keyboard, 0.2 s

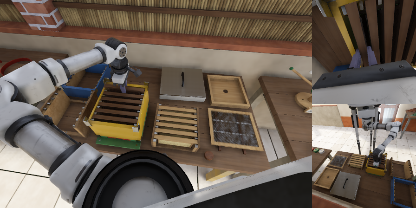R -159 527 472, -4 100 1, -13 0 -99, 20. Base. Head -15 54. Camera 709, 0 81 58, 100 0 0

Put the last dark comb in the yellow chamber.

> d2 f5 x20
